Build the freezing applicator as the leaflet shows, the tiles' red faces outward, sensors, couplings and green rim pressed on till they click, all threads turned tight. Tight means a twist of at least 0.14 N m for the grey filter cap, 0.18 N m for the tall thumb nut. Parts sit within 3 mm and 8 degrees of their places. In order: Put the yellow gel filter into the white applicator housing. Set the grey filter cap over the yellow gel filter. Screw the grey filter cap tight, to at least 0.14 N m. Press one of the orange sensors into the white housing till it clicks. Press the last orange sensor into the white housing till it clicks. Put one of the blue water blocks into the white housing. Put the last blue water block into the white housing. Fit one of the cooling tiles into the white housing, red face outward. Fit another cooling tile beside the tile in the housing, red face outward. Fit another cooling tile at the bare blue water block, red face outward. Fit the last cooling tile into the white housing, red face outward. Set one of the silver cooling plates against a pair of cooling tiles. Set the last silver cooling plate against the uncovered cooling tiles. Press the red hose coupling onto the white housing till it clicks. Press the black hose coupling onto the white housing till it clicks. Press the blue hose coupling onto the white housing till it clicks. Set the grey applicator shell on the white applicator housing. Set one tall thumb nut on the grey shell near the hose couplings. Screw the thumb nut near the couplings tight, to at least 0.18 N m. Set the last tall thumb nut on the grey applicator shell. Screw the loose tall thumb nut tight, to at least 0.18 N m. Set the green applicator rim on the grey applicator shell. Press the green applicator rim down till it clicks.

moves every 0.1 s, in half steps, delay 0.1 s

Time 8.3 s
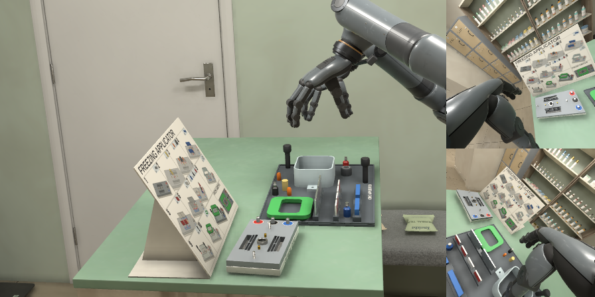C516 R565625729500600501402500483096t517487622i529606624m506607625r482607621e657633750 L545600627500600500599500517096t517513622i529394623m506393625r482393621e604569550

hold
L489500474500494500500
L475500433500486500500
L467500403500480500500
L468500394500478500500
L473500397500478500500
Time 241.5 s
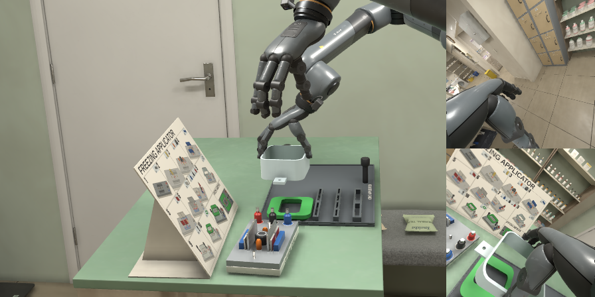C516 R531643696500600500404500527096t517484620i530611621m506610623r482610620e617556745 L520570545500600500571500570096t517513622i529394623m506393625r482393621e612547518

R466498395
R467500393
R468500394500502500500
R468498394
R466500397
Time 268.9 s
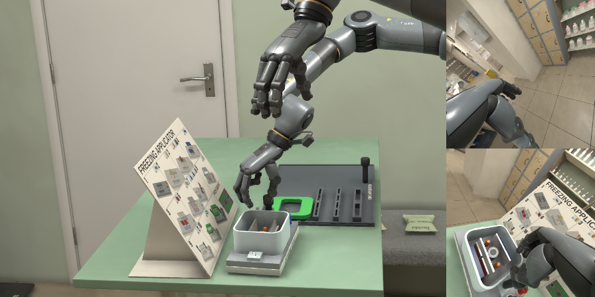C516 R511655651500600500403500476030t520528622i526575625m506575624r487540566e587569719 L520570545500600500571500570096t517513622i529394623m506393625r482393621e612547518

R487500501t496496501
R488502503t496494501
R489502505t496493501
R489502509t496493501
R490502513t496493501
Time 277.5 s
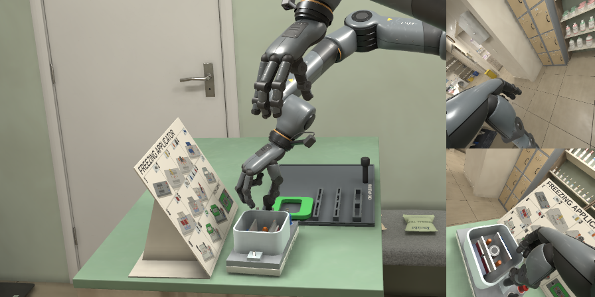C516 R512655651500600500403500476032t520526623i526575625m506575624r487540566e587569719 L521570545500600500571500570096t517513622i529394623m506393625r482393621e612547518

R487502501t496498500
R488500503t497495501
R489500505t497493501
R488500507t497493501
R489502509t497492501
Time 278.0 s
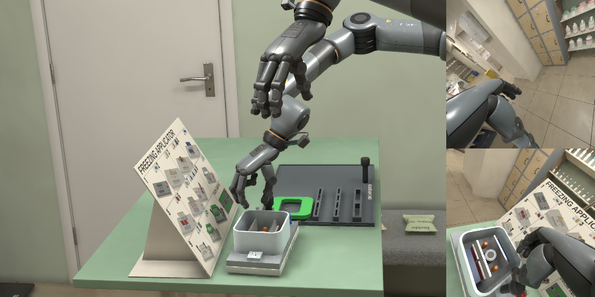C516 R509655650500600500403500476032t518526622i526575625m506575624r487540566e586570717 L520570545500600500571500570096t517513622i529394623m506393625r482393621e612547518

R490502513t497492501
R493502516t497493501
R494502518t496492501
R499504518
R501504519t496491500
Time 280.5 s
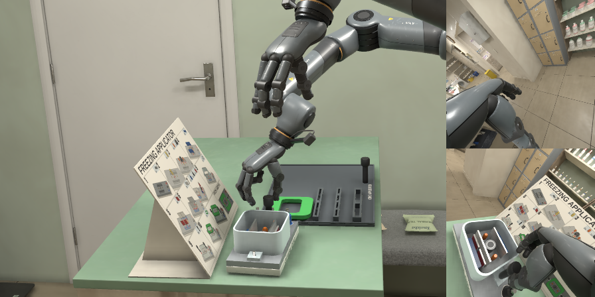C516 R513655656500600501403500476045t517514624i526575625m506575624r487540566e589569722 L521570545500600500571500570096t517513622i529394623m506393625r482393621e612547518

Rt503512499
Rt502512499 L496502502
R495498498t502513498
R496498495t502514498
R494498492t501514498
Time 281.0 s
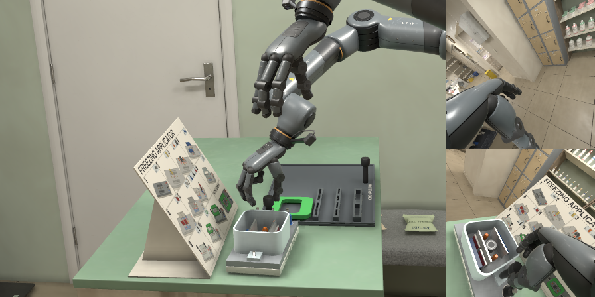C516 R514655656500600501403500476044t518515624i526575625m506575624r487540566e589569722 L521570545500600500571500570096t517513622i529394623m506393625r482393621e612547518

R493498488t501514498
R492498486
R490498487t501514498
R488498487t501514498
R485498491t500513498
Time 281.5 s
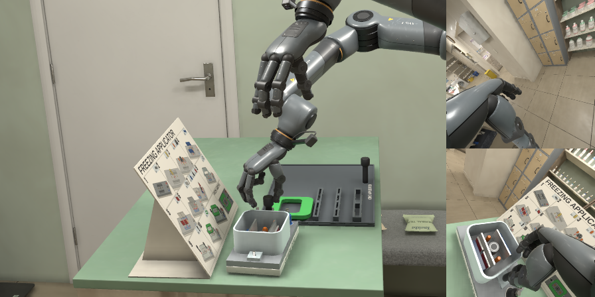C516 R514655653500600500403500476041t519518624i526575625m506575624r487540566e588569721 L521570545500600500571500570096t517513622i529394623m506393625r482393621e612547518

R485498495t499511498 L498500501
R485500500t498506499
R487500501t497499500
R489500500t496495501
R487500501t496493501
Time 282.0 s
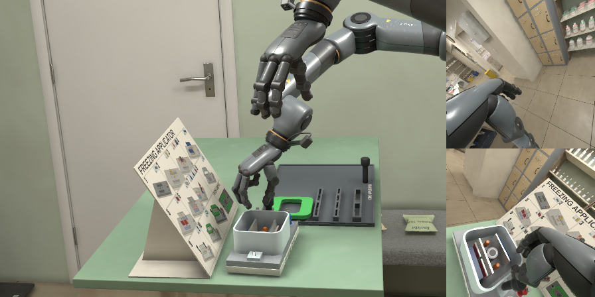C516 R510655651500600500403500476029t519530622i526575625m506575624r487540566e586570718 L520570545500600500571500570096t517513622i529394623m506393625r482393621e612547518

R489502505t497492501
R488502507t497492501
R489502511t496492500
R491502515t496492500
R492502516
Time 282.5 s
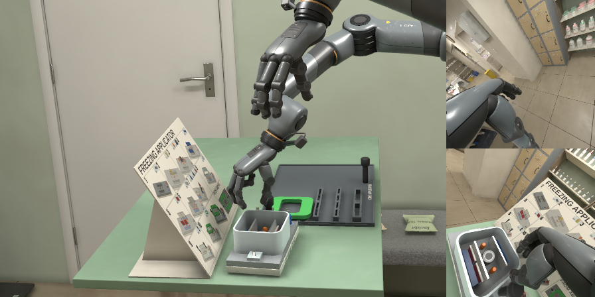C516 R508655651500600500403500476036t518523623i526575625m506575624r487540566e586571717 L520570545500600500571500570096t517513622i529394623m506393625r482393621e612547518

R495502519t495492501
R499502520t495492501
R501504519t494491501
R504504520t495489500
R508504519
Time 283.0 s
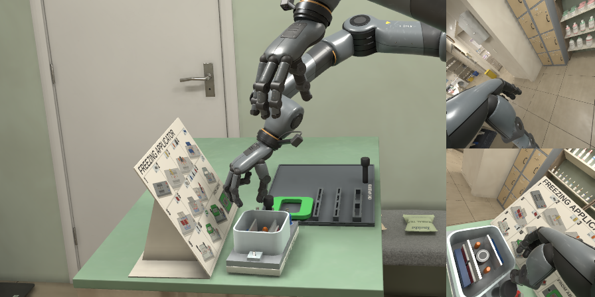C516 R505655654500600500403500477036t517523623i526575625m506575624r487540566e586571718 L520570545500600500571500570096t517513622i529394623m506393625r482393621e612547518

R511504517t497488500
R513504512t499488501
R516502507t501490501 L504498498
R514500503t503494501
R511500500t504498500
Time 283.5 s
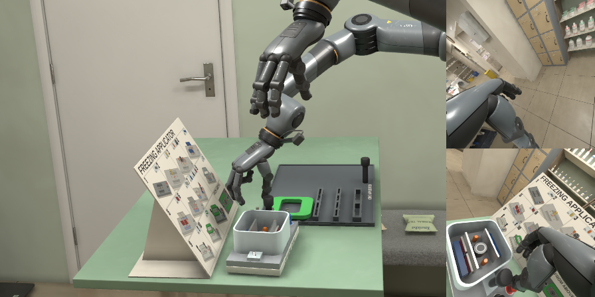C516 R507655658500600500403500477046t512512624i526575625m506575624r487540566e588571721 L520570546500600500571500570096t517513622i529394623m506393625r482393621e612547518

R511500500t504501500 L501500497
R511498500t504503500
R514498497t504504500
R513498495t504506500
R511498491t504506500
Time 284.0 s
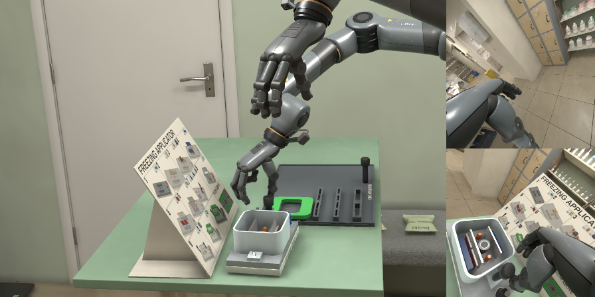C516 R510655658500600500403500476046t515512624i526575625m506575624r487540566e589570723 L520570545500600500571500570096t517513622i529394623m506393625r482393621e612547518

R508500488t504506500 L500500500
R505500487t505506500
R505498485t505507500
R503498486
R501498487t505508500
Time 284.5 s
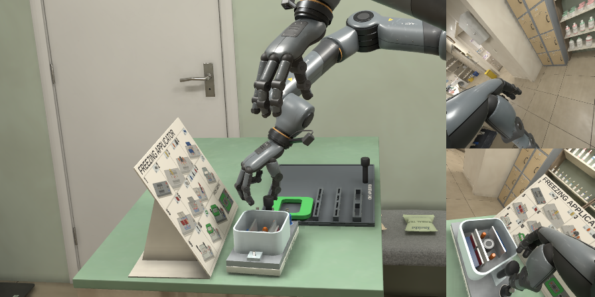C516 R513656657500600501403500476044t515514624i526575625m506575624r487540566e589569723 L521570545500600500571500570096t517513622i529394623m506393625r482393621e612547518

Rt505509500
Rt504510499
Rt503511499
Rt502512499
hold
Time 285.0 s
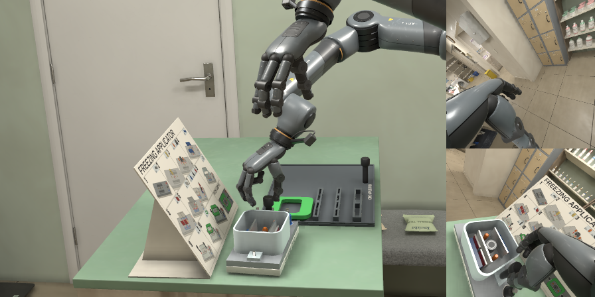C516 R514655655500600501403500476044t519515624i526575625m506575624r487540566e589569722 L521570545500600500571500570096t517513622i529394623m506393625r482393621e612547518

R497500499498494501500t500506499i500497500m500497500
R513502501500468500500t499502499i500495500m500495500 L496502500
R526502505500450500500t498501499
R518502508500464500500t499504500i500499500m500499500
R506500504498486501500t500511499i500497499m500498499r500501498
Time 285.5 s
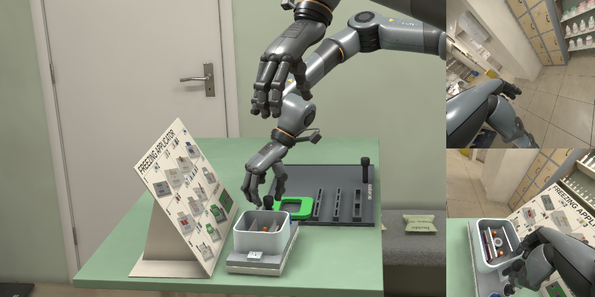C516 R517656655500600501410501457037t518518623i526571625m506571624r487540566e591571726 L520570545500600500571500570096t517513622i529394623m506393625r482393621e612547518

Rt500502500i500499500m500499500r500500501
Rt499500500i500501500m500500501r500500501
R500500500t500506499i500497500m500496500r500499500
Rt500504500i500496500m500495500r500500501
Rm500495500r500500501
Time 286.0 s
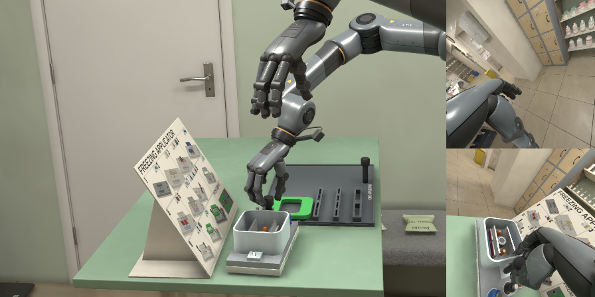C516 R517656656500600500412500452029t517523623i526569624m506569625r487540566e592572727 L520570545500600500571500570096t517513622i529394623m506393625r482393621e612547518

Rt500502501i500497500m500495500
Ri500496501m500499500
Rt500503500i500501500m500500499r500500499 L502500499
Rt500504499i500498499m500497499
Rt502521493i499490496m500488495r500500498
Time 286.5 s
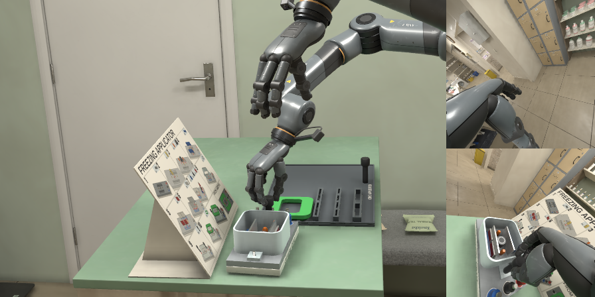C516 R517656656500600500412500452021t517528624i525565625m506566625r487540567e592572728 L520570545500600500571500570096t517513622i529394623m506393625r482393621e612547518

Rt504535485i498481494m500481492r500500497
Rt506541479i498478491m500477489r500500497
R500498500m500478489r500500497
Ri498479491r500500497
Rr500500497
Rr500500497
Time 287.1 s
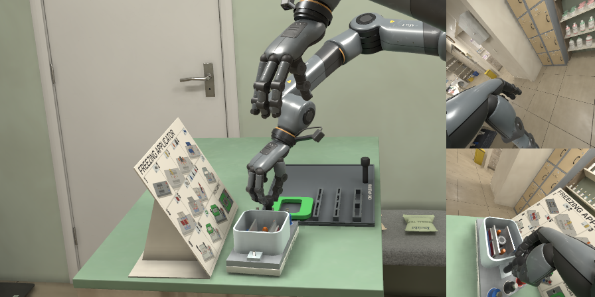C516 R517656656500600500412500452016t517531623i525563624m506564624r487540562e592572728 L520570545500600500571500570096t517513622i529394623m506393625r482393621e612547518

hold
R500500500500506500500r500501497
R502502499502528499500
R502504499502550499500e491502489
R500504500500564500500m500478489r500501499e488518486
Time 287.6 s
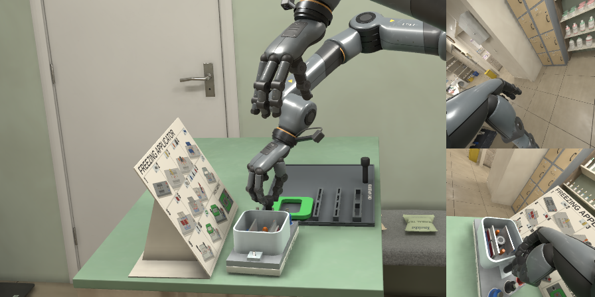C516 R517656656500600500409500460016t517531623i525563624m506564624r487541558e592570726 L520570545500600500571500570096t517513622i529394623m506393625r482393621e612547518

R498504501500580500500
R497504499502594499500
R497504499502602499500
R498504501500598500500
R498504501502564499500
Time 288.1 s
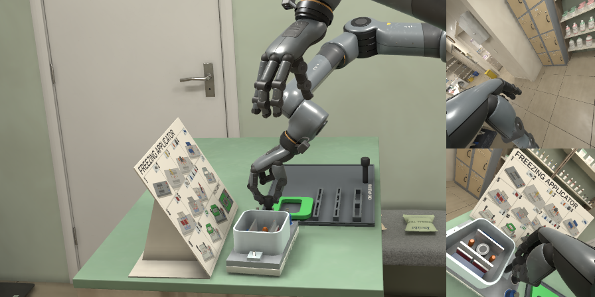C516 R517656656500600500406500534016t517531623i525563624m506564624r487542557e585573717 L521570545500600500571500570096t517513622i529394623m506393625r482393621e612547518

R498504501502526499500
hold
hold
R498504501500534500500
R498504501500564500500
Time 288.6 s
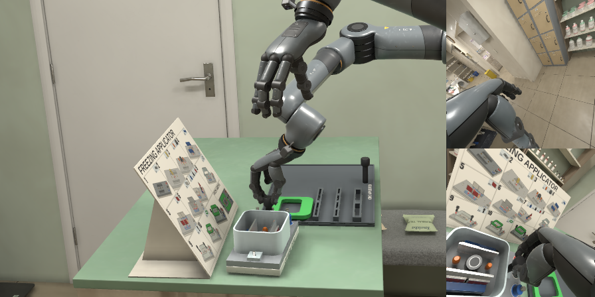C516 R517656656499600500420499560016t516531623i525563624m506564624r487542557e582575710 L521570545500600500571500570096t517513622i529394623m506393625r482393621e612547518

R498504501502550499500
hold
hold
hold
R499504503500534500500
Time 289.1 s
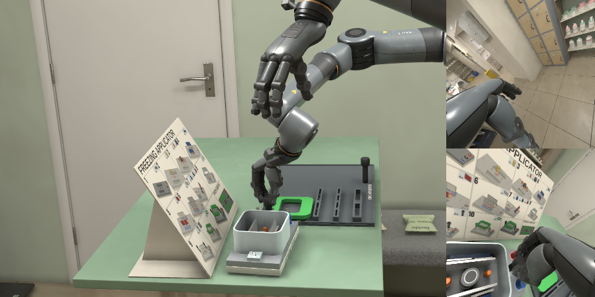C516 R517656656499600501442499582016t516531623i525563624m506564624r487542557e580578703 L521570545500600500571500570096t517513622i529394623m506393625r482393621e612547518

R499504503500564500500
R499504503499550498500
hold
hold
R501504502500500500500
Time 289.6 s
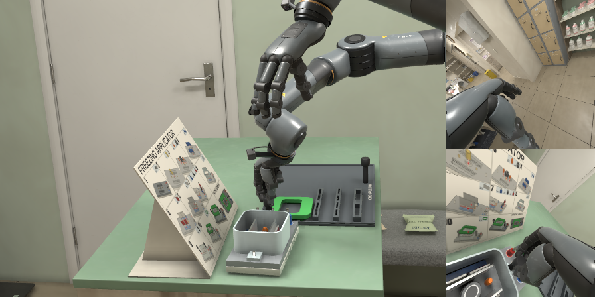C516 R516656656499600501470499595016t516531623i525563624m506564624r487542557e578580696 L520570545500600500571500570096t517513622i529394623m506393625r482393621e612547518

R501504502500506500500
R499502503500534500500
R499502503500560500500t508540479r500501499
R499504503499548498500
hold
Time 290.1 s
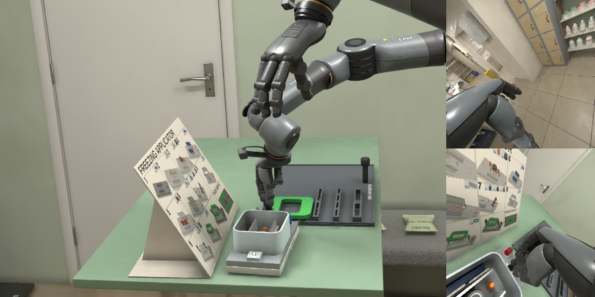C516 R516656656499600501493499600016t515531623i525563624m506564624r487542557e578583690 L521570545500600500571500570096t517513622i529394623m506393625r482393621e612547518

R501502502500502500500
hold
R501502502500506500500
R499502503500536500500
R499502503500560500500
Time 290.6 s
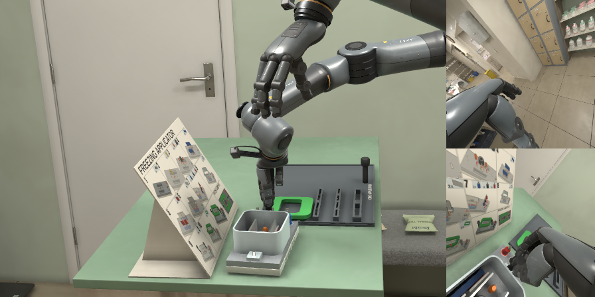C516 R516656656499600501502499600016t515531623i525563624m506564624r486543556e578584688 L520570545500600500571500570096t517513622i529394623m506393625r482393621e612547518

R501502502500546500500t510540479
R501502502500518500500
hold
hold
R501502502500522500500
